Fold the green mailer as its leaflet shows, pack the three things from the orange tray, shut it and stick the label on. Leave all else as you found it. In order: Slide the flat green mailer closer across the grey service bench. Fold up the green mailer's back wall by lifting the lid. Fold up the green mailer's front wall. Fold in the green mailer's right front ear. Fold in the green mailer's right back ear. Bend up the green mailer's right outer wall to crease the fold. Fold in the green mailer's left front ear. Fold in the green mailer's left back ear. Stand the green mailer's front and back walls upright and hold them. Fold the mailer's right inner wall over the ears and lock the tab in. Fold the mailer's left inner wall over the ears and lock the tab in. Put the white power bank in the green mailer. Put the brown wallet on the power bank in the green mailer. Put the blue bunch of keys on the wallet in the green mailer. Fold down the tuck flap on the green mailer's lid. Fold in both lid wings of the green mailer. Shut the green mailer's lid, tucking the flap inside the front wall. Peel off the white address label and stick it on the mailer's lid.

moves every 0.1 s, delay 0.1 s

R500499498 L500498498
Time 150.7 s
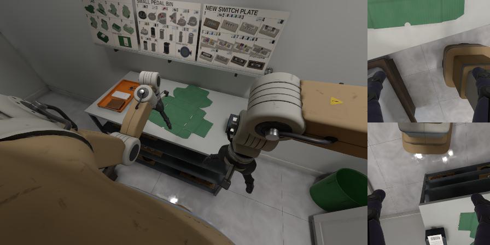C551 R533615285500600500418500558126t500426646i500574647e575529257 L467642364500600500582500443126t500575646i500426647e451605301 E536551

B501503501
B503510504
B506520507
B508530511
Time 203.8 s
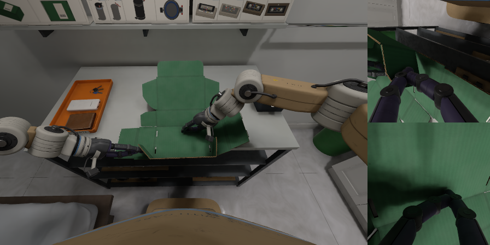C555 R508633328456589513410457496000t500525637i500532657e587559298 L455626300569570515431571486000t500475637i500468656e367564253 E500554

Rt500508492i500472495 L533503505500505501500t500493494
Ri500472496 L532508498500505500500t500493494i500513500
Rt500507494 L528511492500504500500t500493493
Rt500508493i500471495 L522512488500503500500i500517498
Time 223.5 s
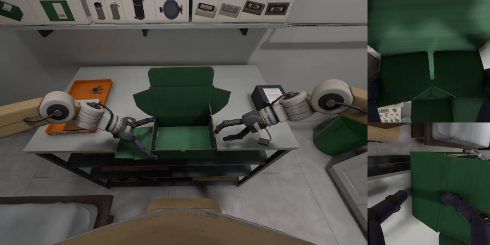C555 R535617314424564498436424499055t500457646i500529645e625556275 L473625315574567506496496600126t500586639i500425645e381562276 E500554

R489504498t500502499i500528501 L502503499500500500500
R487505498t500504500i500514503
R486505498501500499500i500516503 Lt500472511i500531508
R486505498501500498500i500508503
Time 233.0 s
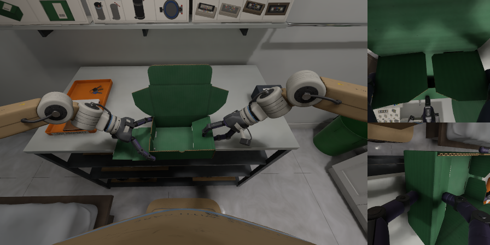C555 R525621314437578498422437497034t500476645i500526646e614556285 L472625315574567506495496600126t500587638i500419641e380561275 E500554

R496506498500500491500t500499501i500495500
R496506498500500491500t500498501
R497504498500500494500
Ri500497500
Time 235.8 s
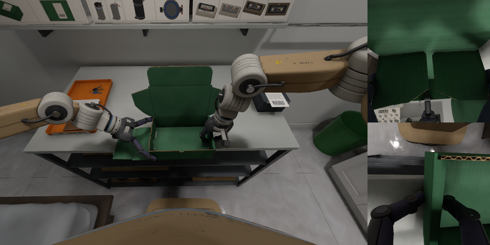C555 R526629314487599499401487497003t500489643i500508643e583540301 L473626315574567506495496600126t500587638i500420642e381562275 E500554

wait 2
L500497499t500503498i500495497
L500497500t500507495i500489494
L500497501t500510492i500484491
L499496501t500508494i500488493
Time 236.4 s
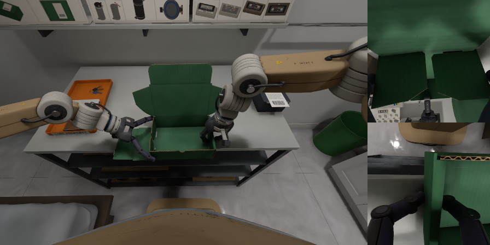C555 R527629314487599499401487497003t500489643i500508643e583540301 L472625315574567506495496600126t500591635i500413638e381561275 E500554

L493493500i500492495
L485490499i500497498
L479488497499499500500
L478487496498499499500i500501500
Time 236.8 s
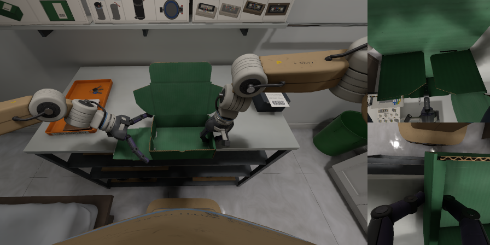C555 R526629314487599499401487497003t500489643i500508643e583540300 L468622315574567507495496600126t500597630i500404632e379560273 E500554

L482486495496497499500t500496503i500507505
L487487494493495498500t500495504i500505503
L492487493490493497500t500495504i500505503
L494488492488491496500t500496504i500503502
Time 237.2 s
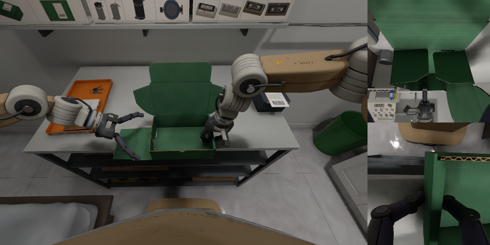C555 R526629314487599499401487497003t500489643i500508643e583540301 L461617313575566506489504599126t500593633i500409636e374556268 E500554

L496488491487491496500t500496503i500505503
L496488491488491496500t500491507i500505504
R500498499500500499500 L496488491488491496500t500495504i500505504
Rt500523487i500469480 L496487491488491496500t500491506i500505504
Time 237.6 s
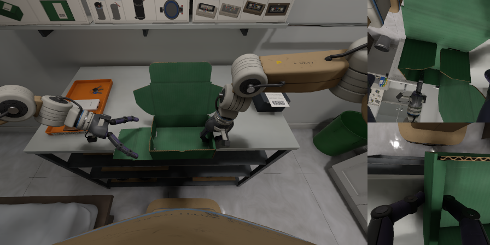C555 R526629314487599499401487497003t500489643i500508643e583540301 L459613311578563505478520595126t500588637i500413638e370555264 E500554

R500499499500500498500t500521489i500472484 L496487492488491496500t500495503i500506504
Rt500518491i500476487 L497488492488491496500t500490506i500507504
R500499500501500499500t500516493i500479490 L497488492488491496500t500497502i500507504
Rt500519491i500476487 L498488492488491496500t500493503i500508504
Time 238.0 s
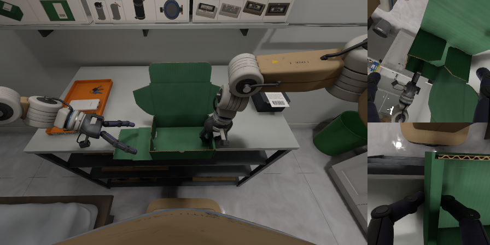C555 R526629314489599499401489497003t500488643i500508643e581539301 L457608307581558505466540585126t500578644i500420643e368554259 E500554

R501498499t500521489i500473485 L502489494488491496500t500493501
R502498499500500501500t500523486i500470481 L506490496487491496500i500510501
Rt500525485i500467479 L511491499488491496500t500493500i500504500
R502499499500500502500t500527484i500465477 L515491501488491496500t500492500i500509500
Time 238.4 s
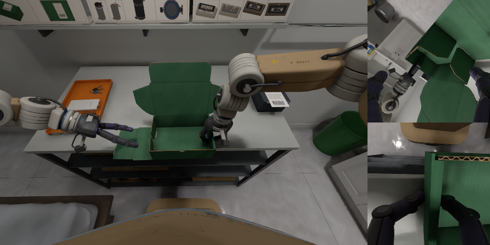C555 R526629315489599500401489497003t500489644i500508643e582539301 L457604305583555506459555573125t500570646i500428647e366553256 E500554

R502499499500500502500 L520492502488490496500t500498501i500505501
R502499499500500502500 L523492503488490496500t500494502i500515503
Ri500464476 L525493505488491496500t500494500i500504500
R501498498500500501500 L525493505488491496500t500492499i500507499
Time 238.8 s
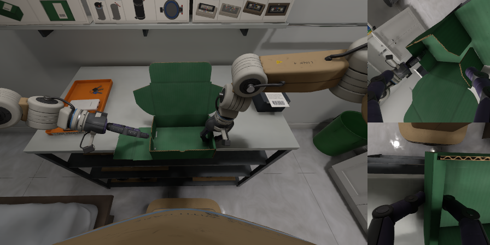C555 R527629315487599500401487497003t500489643i500508643e583540301 L466601307586551508453570554106t500563648i500440648e368555259 E500554

L524493505488491496500t500494498i500504498
L524493504488490496500t500494499i500506499e510505514
R501499499 L525493505488490497500t500494500
L525493505489491497500t500493500i500505500
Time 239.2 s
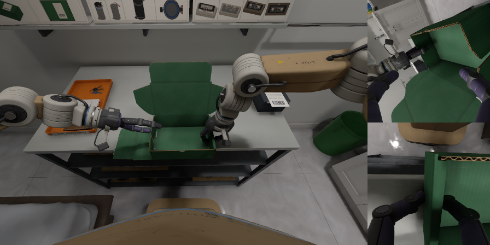C555 R527628314487599499401487497003t500489643i500508643e584539301 L476599310587547511452581533090t500554646i500447647e372558265 E500554

L524493505488491496500t500494500i500505500
L524493505488490496500t500493500i500510500
L524493505488490496500t500494500i500505500
L525493504489490496500t500493500i500509500
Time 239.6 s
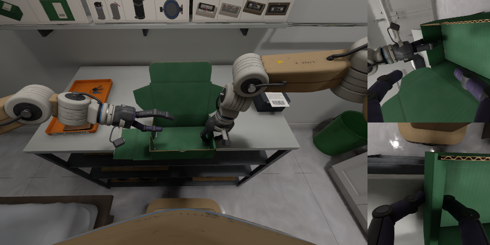C555 R527628314487599499401487497003t500489643i500508643e584539300 L484596312588545514453587515078t500547646i500452647e377561270 E500554

L525493505489490496500t500494500i500505500
L523493504489491497500i500505500
L515495502493494498500i500504500
Lt500492499i500514498
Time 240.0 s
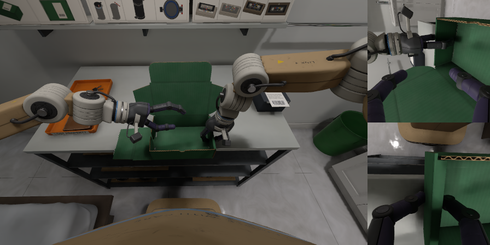C555 R527628314487599499401487497003t500489643i500508643e584539300 L495594315588543519458590492062t500539646i500460647e383564276 E500554

L501498499500500500500t500496499i500506499
Lt500501500i500498500
hold
Li500495501
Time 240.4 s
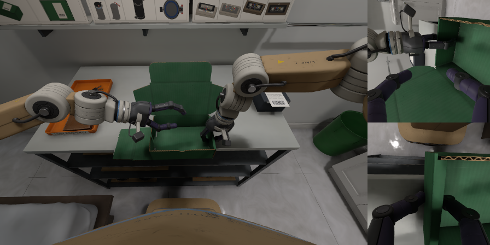C555 R527628314487599499401487497003t500489643i500508643e584539300 L495593315588543519458590491054t500536646i500465646e384565276 E500554

hold
R501498499
hold
hold
hold
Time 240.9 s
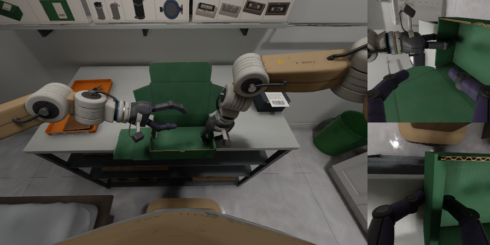C555 R527628314487599499401487497003t500489643i500508643e584539300 L495593315588543519458590491059t500538646i500462647e384565276 E500554

R502499498508500501500t500522488i500470483 L520503507
R502500497516499503500t500517492i500478489 L540507515
R503501497520499504500t500513494i500483492 L551509519
R502500497520499504500t500511495i500486494 L549509519
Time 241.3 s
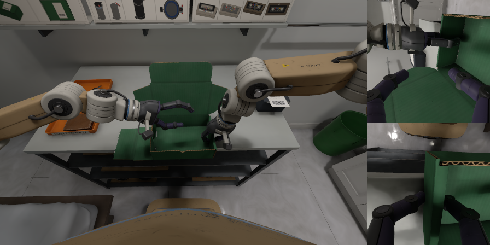C555 R527628314486599507401486495003t500489643i500509644e587540300 L501595317589543519458590491059t500538646i500462647e392567281 E500554

R502501496520499504500t500509496i500488495 L547509518e547504520
R501501496519499504500t500508497i500490496 L545508517e546501517
R501500497512500503500t500507498i500491497 L542507513
R500500498505500501500t500506498i500491497 L537506510
